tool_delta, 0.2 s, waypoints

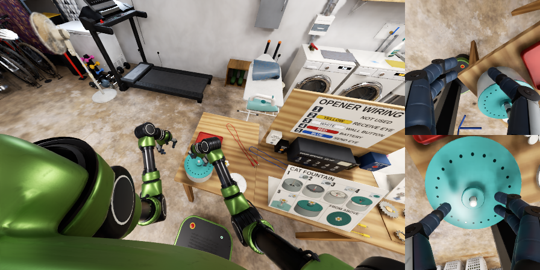R -23 760 378, 0 100 0, 88 0 -47, 69, tips 0 -44 145, 12 42 147, -12 43 147. L -214 730 443, 0 100 0, 85 0 53, 48, tips 0 33 145, 12 -32 147, -12 -32 147. Base. Camera 896, 0 80 60, 100 0 0

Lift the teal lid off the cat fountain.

R499501522500500501501t500500500i500500500m500501500 L500500500500500500501t500500500i500500500m500500500 B500500500
